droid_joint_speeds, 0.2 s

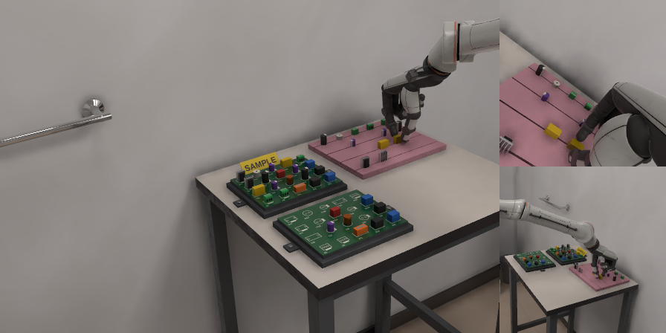R joints 14 38 71 9 39 -38, 836 -128 42, 5 1 -100, 100 3 5, 4, tips 22 48 177, 22 85 178, 9 62 106, -14 57 94, -31 55 85. Torso joints 348. Base. Camera -234 803 654, 81 -39 -44, -46 -88 -8

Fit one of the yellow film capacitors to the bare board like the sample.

[0.00, 0.00, 0.01, 0.01, -0.01, 0.00, 0.97, 0.000, 0.000, 0.000, 0.000, 0.000, 0.000, 0.000, 0.000, 0.000, 0.000, 0.000, 0.000, 0.000, 0.000, 0.000, 0.000, 0.000, 0.000, 0.00]
